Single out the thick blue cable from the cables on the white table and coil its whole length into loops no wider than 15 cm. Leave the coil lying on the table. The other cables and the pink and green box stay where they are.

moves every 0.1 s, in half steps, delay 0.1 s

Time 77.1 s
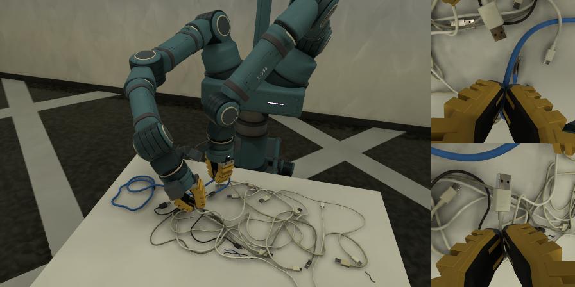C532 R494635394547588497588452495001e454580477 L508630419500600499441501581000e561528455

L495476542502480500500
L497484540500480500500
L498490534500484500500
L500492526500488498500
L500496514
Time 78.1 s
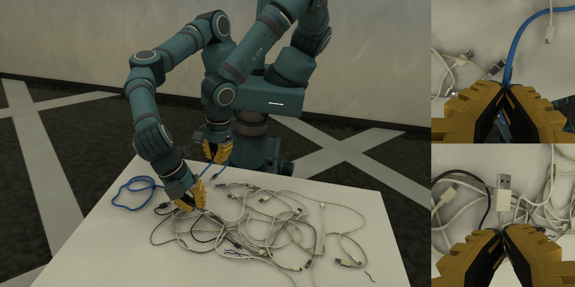C532 R494635394547588497588452495001e454580477 L507624430500600501427500568000e559518462

hold
hold
L500500514498492500500
L499498528498482500500
L498498538500476500500
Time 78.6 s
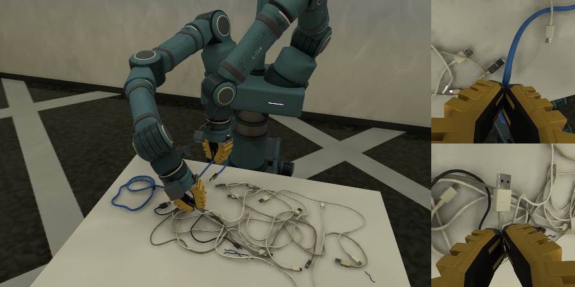C532 R494635394547588497588452495001e454580477 L507624432500600500424500565000e559517462

R500500502502502502500 L499498544500472500500
R503502509503506507500 L498498548500468500500
R507502517504512511500 L496498548500468500500
R510504526506518515500 L493500545502468500500
R511506530507522519500 L489500541502468500500
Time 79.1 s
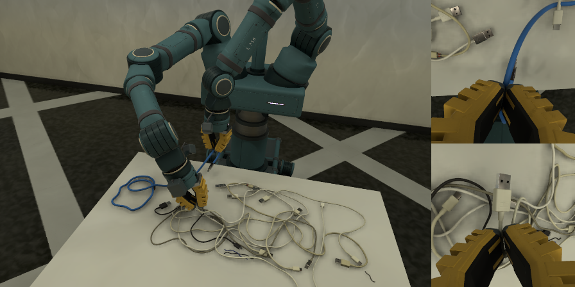C532 R496635398540591497590460486001e451577479 L506624445500600500408500539000e553510470

R511508532509524522500 L486500538500468500500
R511506534509526522500e489478504 L484500536500470500500
R513506534507526519500 L487502532500472500500
R513506534507524519500 L490502527500476500500
R513506534509524522500 L490500523500482500500
